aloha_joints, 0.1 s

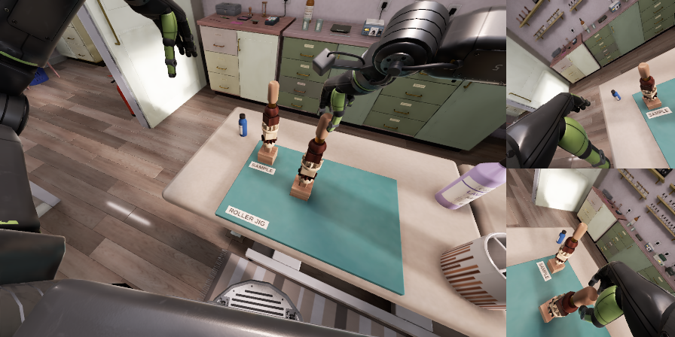R joints 126 37 -113 107 -94 61 -122, 506 -109 351, -1 -2 -100, 97 24 -1, 25, tips 15 19 124, 16 75 125, 6 44 74, -10 40 66, -22 39 59. L joints 103 47 -65 93 74 -98 41, 533 247 457, 0 0 -100, -100 0 0, 96, tips 15 12 123, 21 -106 124, 4 -106 125, -13 -107 122, -28 -104 102. Torso joints 405. Camera 98 12 630, 62 10 -77, 16 -99 0
[1.801, 0.818, -1.126, 1.617, 1.295, -1.711, 0.717, 1.00, 0.015, 0.012, 0.123, 0.021, -0.106, 0.124, 0.004, -0.106, 0.125, -0.013, -0.107, 0.122, -0.028, -0.104, 0.102, 2.203, 0.651, -1.965, 1.873, -1.641, 1.071, -2.123, 0.26, 0.015, 0.019, 0.124, 0.016, 0.075, 0.125, 0.006, 0.044, 0.074, -0.010, 0.040, 0.066, -0.022, 0.039, 0.059, 0.405]

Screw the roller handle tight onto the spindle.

[1.801, 0.818, -1.126, 1.616, 1.295, -1.711, 0.716, 1.00, 0.015, 0.012, 0.123, 0.021, -0.106, 0.124, 0.004, -0.106, 0.125, -0.013, -0.107, 0.122, -0.028, -0.104, 0.102, 2.099, 0.742, -1.868, 1.803, -1.450, 0.966, -2.694, 0.25, 0.015, 0.021, 0.124, 0.015, 0.073, 0.125, 0.006, 0.043, 0.074, -0.010, 0.040, 0.066, -0.021, 0.039, 0.059, 0.405]
